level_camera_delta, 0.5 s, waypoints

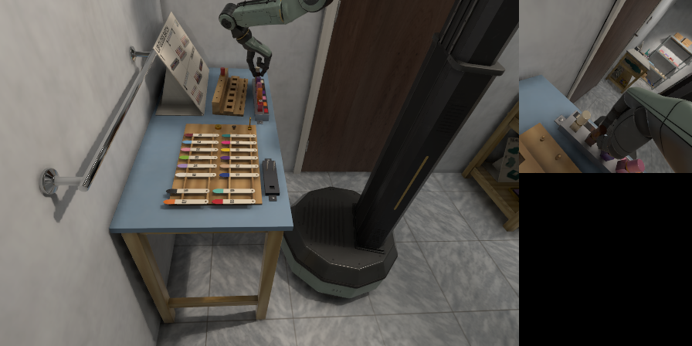R 30 557 1206, 0 100 0, 98 0 20, 4, tips 18 40 148, 21 73 150, 8 54 76, -14 52 67. Base. Camera 1415, 4 69 72, 100 -6 0

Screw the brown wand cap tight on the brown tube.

R499488502500490500508t501494500i499505499m500500500r500500500 B500500500
